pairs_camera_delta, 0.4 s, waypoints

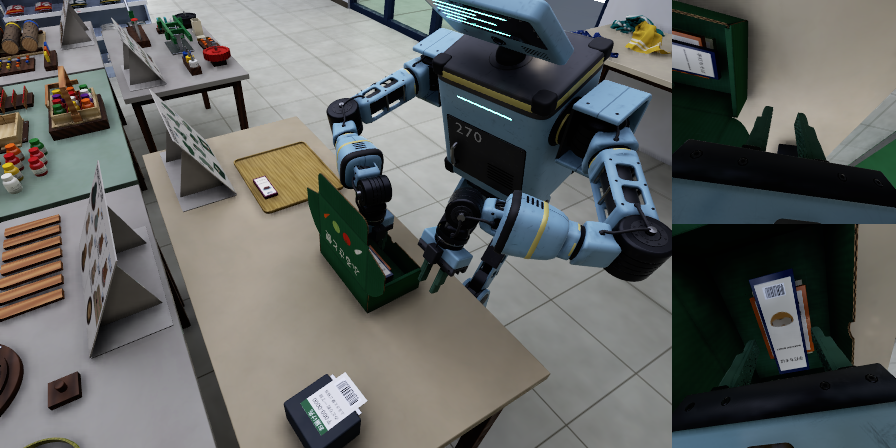R 94 72 1114, 0 74 67, 87 -34 36, 69. L 216 134 923, -22 80 56, 50 59 -64, 30. Base. Camera 888, -1 -74 -68

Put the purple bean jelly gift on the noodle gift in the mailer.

R: position x=-39 y=-78 z=+23 rotation rx=+0.2 ry=+0.1 rz=-0.1 | L: position x=+0 y=+0 z=+0 | base forward=+0 left=+0 turn_left=+0.0
